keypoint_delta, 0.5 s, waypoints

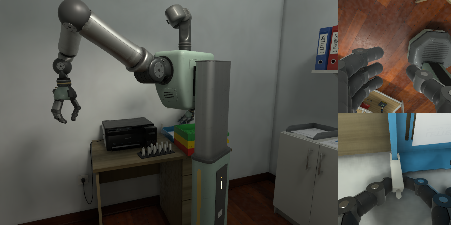R 168 493 2035, -24 85 46, -92 -5 -38, 6, tips 0 -9 142, 23 78 145, 0 14 146, -23 78 145. L -466 212 961, 1 100 0, 63 0 78, 31, tips 0 25 145, 23 -23 146, 0 -24 147, -23 -23 146. Base. Camera 582, 0 19 98, 100 1 0

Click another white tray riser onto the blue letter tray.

R498514499496501495508502499t500528483i500500500m500452464r500500500 L500500502497499495503499502t500500500i500500500m500500500r500500500 B500500500
